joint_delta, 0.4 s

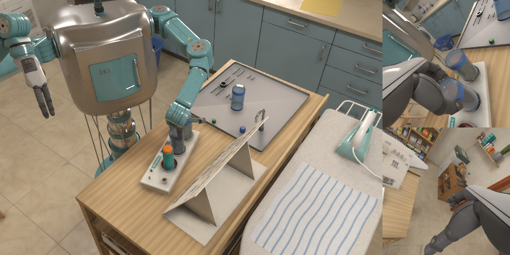R joints 107 52 -51 108 81 -112 49, 442 -273 443, 0 0 -100, 100 0 0, 96, tips 15 -12 123, 21 106 124, 4 106 125. L joints 95 13 -102 61 120 -108 -139, 458 126 138, 1 0 -100, 99 -15 1, 50, tips 20 -14 124, 23 -80 125, 5 -78 125. Torso joints 364. Base. Camera 1342 -221 1142, -63 29 -72, 43 90 0

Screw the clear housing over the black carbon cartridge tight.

R499503501501501501499500 L502501498500507505508485t492476495i499513498m501511497 B500500500
